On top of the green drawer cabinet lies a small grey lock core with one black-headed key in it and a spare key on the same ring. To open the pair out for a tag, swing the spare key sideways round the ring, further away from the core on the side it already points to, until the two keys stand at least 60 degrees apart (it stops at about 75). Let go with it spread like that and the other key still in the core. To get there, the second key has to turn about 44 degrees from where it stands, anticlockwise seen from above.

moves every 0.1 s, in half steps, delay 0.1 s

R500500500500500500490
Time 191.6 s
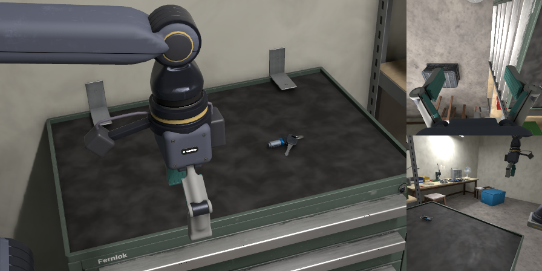C533 R489620392500600500472500596096e416558377

R503502509
R509508522500498500481
R519514544501496497500
R528522571503492495471
R533528588503492497500
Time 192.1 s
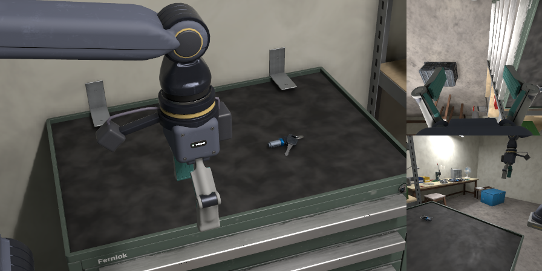C533 R492622400501600500470500595090e419557378

R535530594503492497471
R538532597503492495500
R538532597503490495479
R536532596503490495500
R537534597504492494488
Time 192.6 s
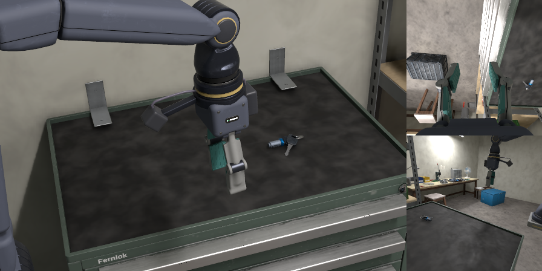C533 R503631426504600502462500592048e437557385

R538536597504492494500
R538536595503490495484
R538536595503490495500
R538536595504492494500
R538538595504492494500
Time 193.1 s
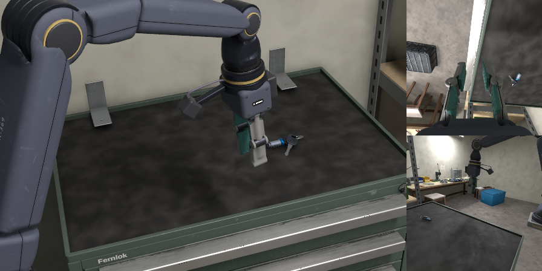C533 R513641452508600504454500589029e455562398

R538540595504490494500
R537542593504490494500
R537544591503490495500
R537546591503492495500
R538548590504492494500
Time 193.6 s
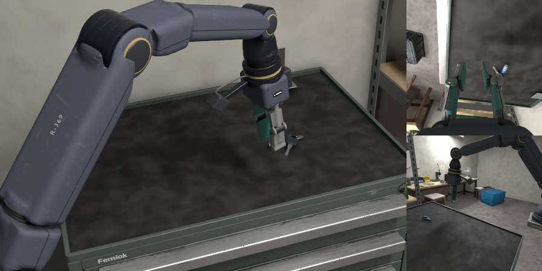C533 R523653478511599507446500584029e470576416

R533546582504492494500
R528542566503492495500
R523532549
R515522531501496497500
R508512516
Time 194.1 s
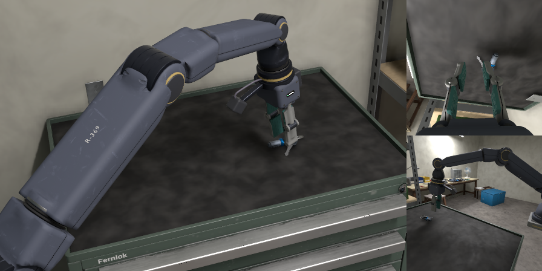C533 R531663496513599509442500581029e478595431

hold
hold
hold
hold
R502512499
R502528499
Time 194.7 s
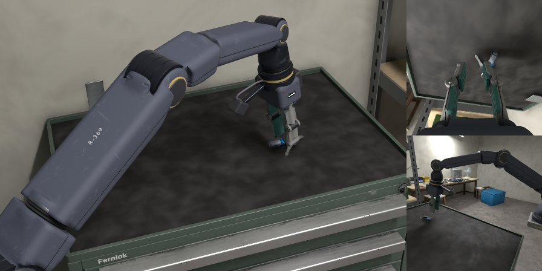C533 R531665497514599510441501581029e479598433

R502538499
R500538500
R500530500
R500522500
R500514500
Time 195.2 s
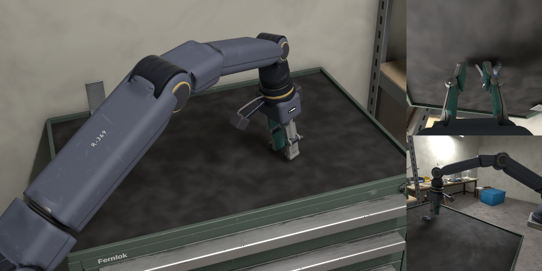C533 R532673497514599510441501581029e480600434

R500508500
R502504499
R508502497
R514500497
R518500498
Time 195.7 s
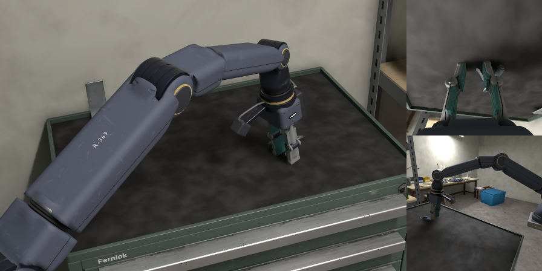C533 R532676497514599510441501581029e481601434

R522500501
R522500501
R519500500
R516500499
R513500500
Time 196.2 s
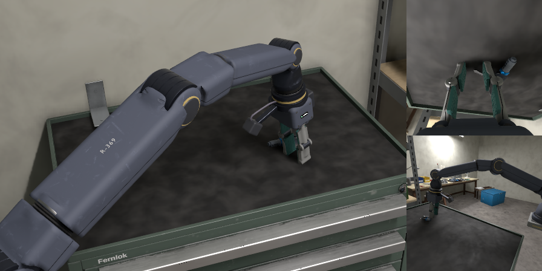C533 R538676497514599510441500581029e483607435

R508502499
hold
hold
R500496500
R497490499
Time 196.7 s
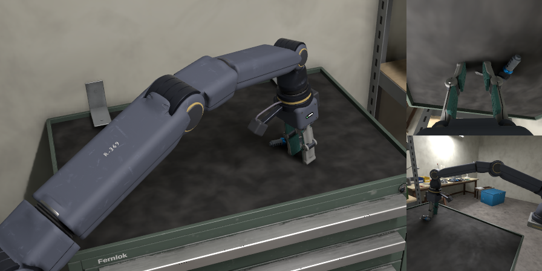C533 R540676497514599510441500581029e484609435

R496476499
R495462497500500500523
R494446494
R491434491500500500540
R487432487500500500540
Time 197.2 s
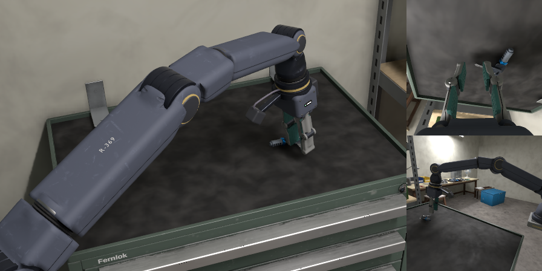C533 R539667496514598510441501581029e483604433

R484436484500500500540
R486448484500500500540
R489464487500500500540
R494482494501500502540
R497496499501500502535
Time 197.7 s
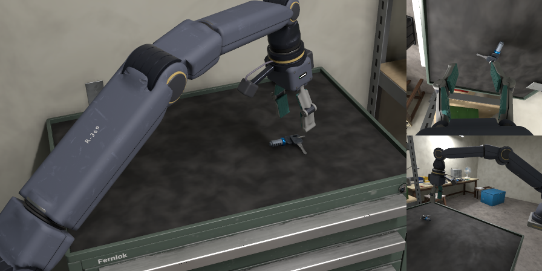C533 R535652492515598510441500581061e479593429

hold
hold
R500500500
hold
hold
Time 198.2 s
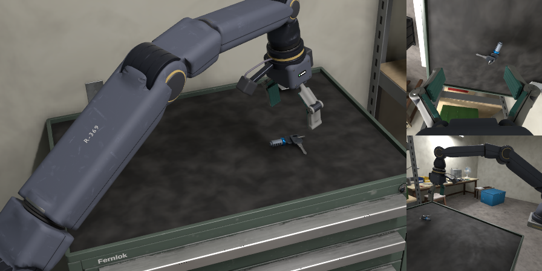C533 R535651492514598511441500581096e479593429

hold
hold
hold
hold
hold
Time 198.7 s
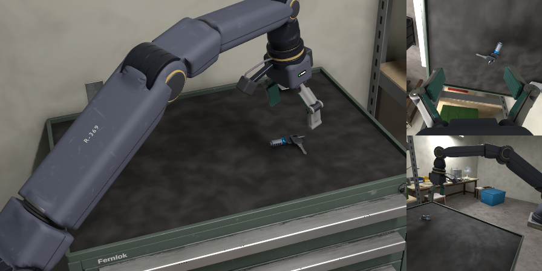C533 R535651492514598511441500581096e479593429

hold
hold
hold
hold
hold
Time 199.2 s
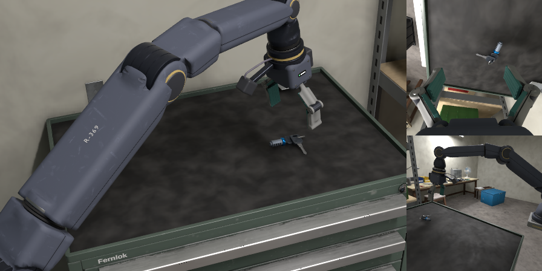C533 R535651492514598511441500581096e479593429

done
